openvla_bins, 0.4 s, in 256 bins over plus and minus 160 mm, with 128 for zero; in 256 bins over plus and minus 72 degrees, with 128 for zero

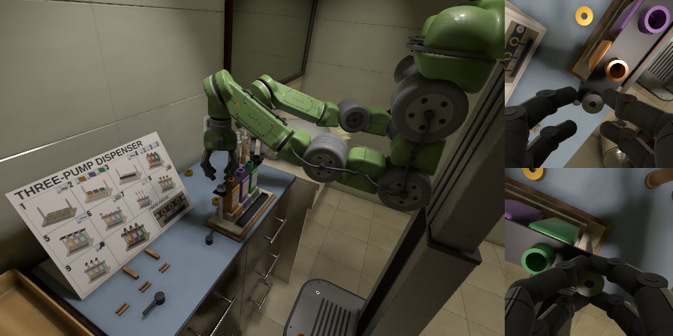R 17 -43 967, -9 85 52, 6 -52 85, 0, tips 19 -6 146, 18 6 146, -18 7 146, -18 -5 146. L -98 15 771, -8 85 53, 99 3 11, 22, tips 18 19 146, 18 -19 147, -18 -19 147, -18 19 146. Base. Camera 650, 8 -85 -52

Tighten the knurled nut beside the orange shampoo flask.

128 128 128 128 128 128 0 128 128 128 128 128 128 128 128 128 128 128 128 129 133 127 132 85 101 20 128 126 127 128 130 128 128 130 128 128 126 128 128 128 128
